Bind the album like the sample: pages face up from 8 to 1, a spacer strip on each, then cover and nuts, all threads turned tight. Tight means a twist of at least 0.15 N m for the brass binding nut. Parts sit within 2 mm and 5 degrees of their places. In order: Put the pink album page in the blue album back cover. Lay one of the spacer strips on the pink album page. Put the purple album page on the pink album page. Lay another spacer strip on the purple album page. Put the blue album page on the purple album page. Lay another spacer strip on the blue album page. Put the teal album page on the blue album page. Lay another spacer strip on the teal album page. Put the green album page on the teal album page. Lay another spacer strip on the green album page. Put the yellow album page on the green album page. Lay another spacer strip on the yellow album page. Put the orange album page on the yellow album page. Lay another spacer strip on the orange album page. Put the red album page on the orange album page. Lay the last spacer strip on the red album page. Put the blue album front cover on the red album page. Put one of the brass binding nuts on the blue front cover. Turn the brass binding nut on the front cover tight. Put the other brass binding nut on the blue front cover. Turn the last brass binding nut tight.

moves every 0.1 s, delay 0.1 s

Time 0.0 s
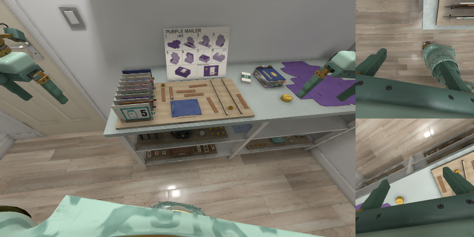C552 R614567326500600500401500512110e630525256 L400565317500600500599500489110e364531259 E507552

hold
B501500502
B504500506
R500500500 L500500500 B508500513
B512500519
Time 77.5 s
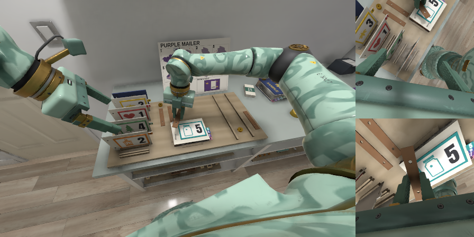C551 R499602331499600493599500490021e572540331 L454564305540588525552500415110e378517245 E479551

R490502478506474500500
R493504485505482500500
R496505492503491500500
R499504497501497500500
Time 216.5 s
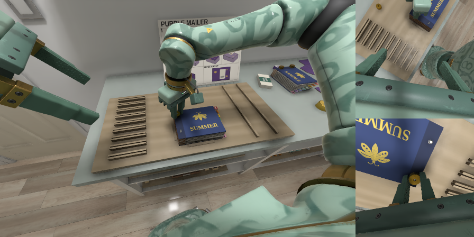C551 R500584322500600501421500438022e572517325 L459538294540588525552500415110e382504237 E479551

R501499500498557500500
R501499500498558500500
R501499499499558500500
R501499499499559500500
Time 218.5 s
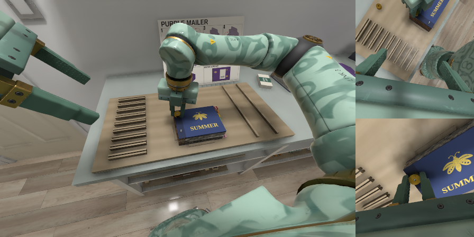C551 R499584322499600501593501464022e572537328 L459538294540588525552500415110e382504237 E479551

R503500501499558499500
R503500501499558500500
R503500501499559500500
R503501501499546500500
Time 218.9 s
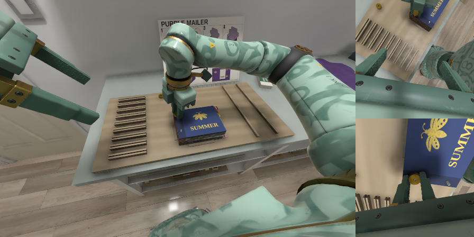C551 R499584322499600501537501407022e572543328 L459538294540588525552500415110e382504237 E479551

R503501500499524499500
hold
hold
hold
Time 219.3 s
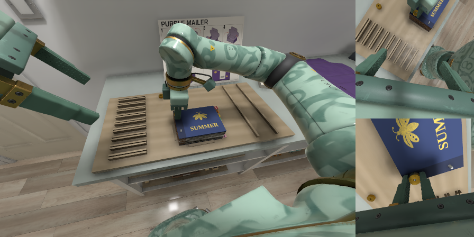C551 R499584322499600501506501400022e571544328 L459538294540588525552500415110e382504237 E479551

R501499500500500500500
hold
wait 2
R500499499500500500500
hold
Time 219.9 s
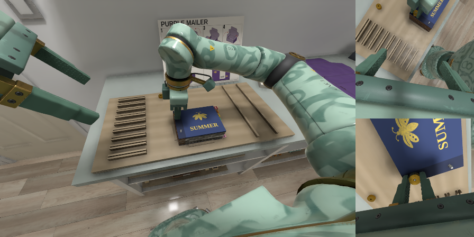C551 R499584322499600501505501400022e571545328 L459538294540588525552500415110e382504237 E479551

hold
R501499500
R501499500500500500511
hold
hold
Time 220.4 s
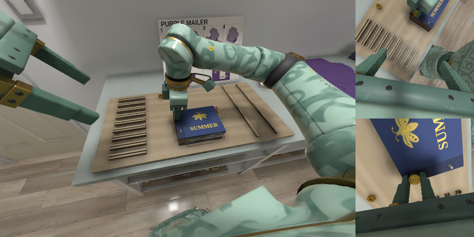C551 R499584322499600501505501400033e571544328 L459538294540588525552500415110e382504237 E479551

hold
R500499499500494500500
R501500500500474500500
R502500500501453500500
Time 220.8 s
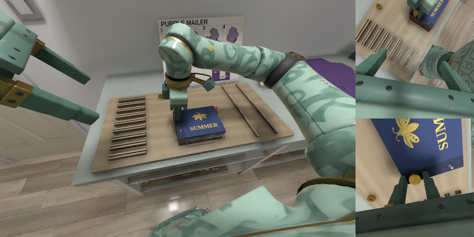C551 R499584322499600501512501401033e571543328 L459538294540588525552500415110e382504237 E479551

R502500500502443500500
R501499499502442500500
R500499499501442500500
R500499500501442500500
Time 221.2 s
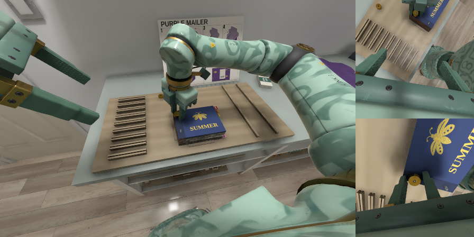C551 R500584322499600501580501440033e572537328 L459538294540588525552500415110e382504237 E479551

R500499500502442500500
R500499499502442500500
R500499499501442500500
R500499500501442500500
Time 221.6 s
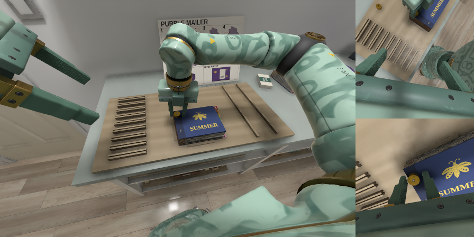C551 R500584322500600501598500519033e573532328 L459538294540588525552500415110e382504237 E479551

R500499500501442500500
R500499499502442500500
R500499499502442501500
R500500499501442500500
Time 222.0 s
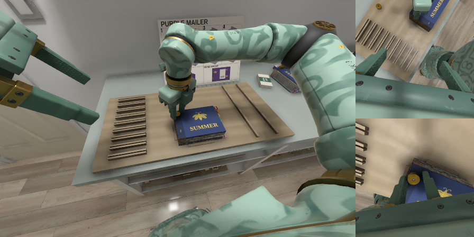C551 R500584322500600501552499586033e573527327 L459538294540588525552500415110e382504237 E479551

R500499500501442500500
R499499500501442500500
R500499499501442500500
R500499499502442500500
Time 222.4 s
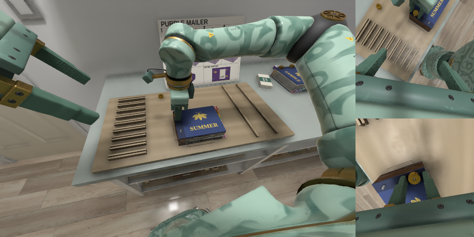C551 R500584322500600501471499596033e572523327 L459538294540588525552500415110e382504237 E479551

R500499499502442501500
R500500500501442500500
R500500499501442500500
R500499499502442500500
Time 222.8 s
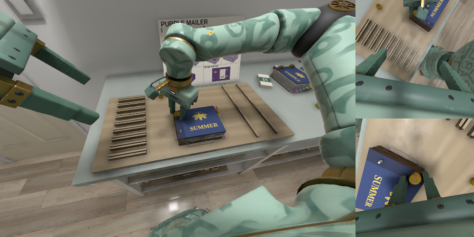C551 R500584322500600501410500543033e572520326 L459538294540588525552500415110e382504237 E479551

R500499499502442500500
R500499500502442500500
R500499500501442500500
R500500499501447500500
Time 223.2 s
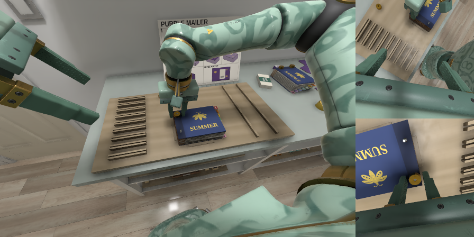C551 R500584322499600501408500462033e572517325 L459538294540588525552500415110e382504237 E479551

R500499499501467500500
hold
hold
R501500500500500500467
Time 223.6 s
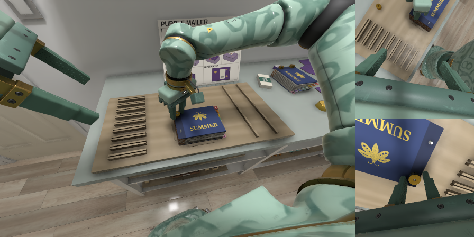C551 R500584322499600501430500429033e572516325 L459538294540588525552500415110e382504237 E479551

hold
hold
hold
hold
R500500500500514500500
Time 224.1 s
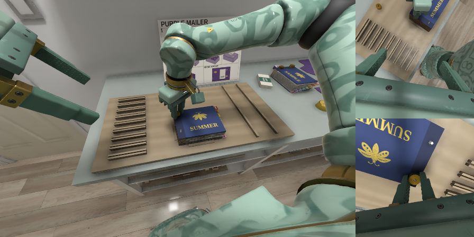C551 R500584322499600500430500429022e572517325 L459538294540588525552500415110e382504237 E479551

R500500500499535499500
R501500500499549500500
R501500500499553500500
R501500500499554500500
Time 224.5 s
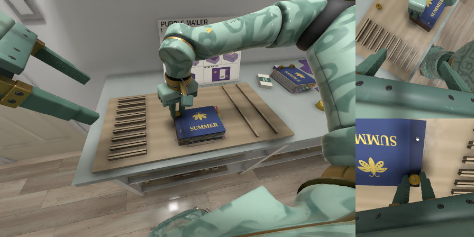C551 R500584322500600501404500471022e572518326 L459538294540588525552500415110e382504237 E479551

R501500500498554500500
R501500500498554500500
R501500500498554500500
R502500500499555500500
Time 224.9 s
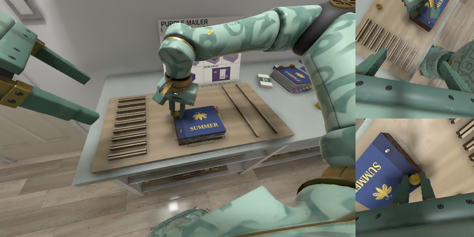C551 R500584322500600501411499546022e572521326 L459538294540588525552500415110e382504237 E479551

R502500500499555500500
R502500500499554500500
R502500500498554500500
R502500500498554500500
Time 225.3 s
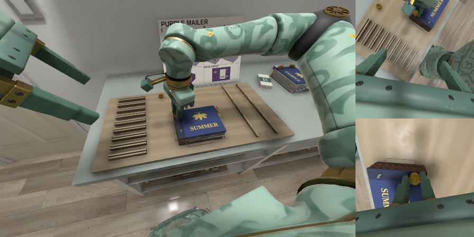C551 R499584322499600501469499595022e573525327 L459538294540588525552500415110e382504237 E479551

R502500500498555500500
R503500500498555500500
R503500500498555500500
R503500500498554499500
